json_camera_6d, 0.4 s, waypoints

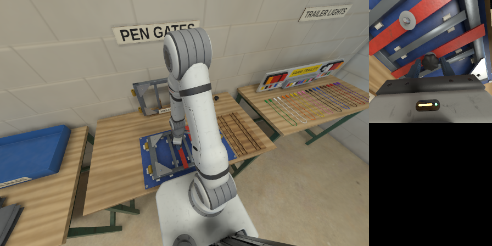R -36 137 799, 0 63 78, -10 77 -63, 50. Base. Camera 776, 0 -63 -78
{"arm": {"position": [-0.036, 0.137, 0.799], "rotation": [0.995, 0.079, -0.064, -0.101, 0.771, -0.628], "gripper": 0.050}, "base": [0.000, 0.000, 0.000]}

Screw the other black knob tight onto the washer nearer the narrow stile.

{"arm": {"position": [-0.036, 0.134, 0.796], "rotation": [0.994, 0.085, -0.069, -0.110, 0.771, -0.627], "gripper": 0.051}, "base": [0.000, 0.000, 0.000]}
